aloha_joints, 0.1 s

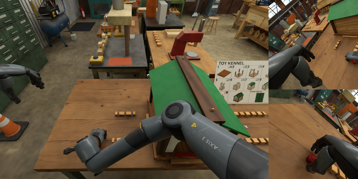R joints 74 0 -110 82 34 -72 122, 441 193 33, 0 0 -100, 100 1 0, 45, tips 16 16 124, 26 78 124, 6 78 125, -15 78 121. L joints 39 130 -41 127 128 -38 -11, 472 385 381, 0 0 -100, -91 41 0, 68, tips 16 -5 124, 27 -88 125, 6 -89 125, -16 -89 121. Torso joints 767. Base. Head 0 43. Camera 133 1 708, 73 0 -68, 0 -100 0
[0.689, 2.265, -0.718, 2.216, 2.226, -0.658, -0.193, 0.71, 0.016, -0.005, 0.124, 0.027, -0.088, 0.125, 0.006, -0.089, 0.125, -0.016, -0.089, 0.121, 1.297, -0.006, -1.925, 1.424, 0.601, -1.256, 2.136, 0.47, 0.016, 0.016, 0.124, 0.026, 0.078, 0.124, 0.006, 0.078, 0.125, -0.015, 0.078, 0.121, 0.767, 0.000, 0.000, 0.000, 0.001, 0.749]

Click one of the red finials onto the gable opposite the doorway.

[0.689, 2.265, -0.718, 2.216, 2.226, -0.658, -0.192, 0.71, 0.016, -0.005, 0.124, 0.028, -0.088, 0.125, 0.006, -0.089, 0.125, -0.017, -0.089, 0.121, 1.289, -0.009, -1.932, 1.417, 0.593, -1.251, 2.140, 0.47, 0.016, 0.016, 0.124, 0.026, 0.078, 0.124, 0.006, 0.078, 0.125, -0.015, 0.078, 0.121, 0.767, 0.000, 0.000, 0.000, 0.001, 0.750]
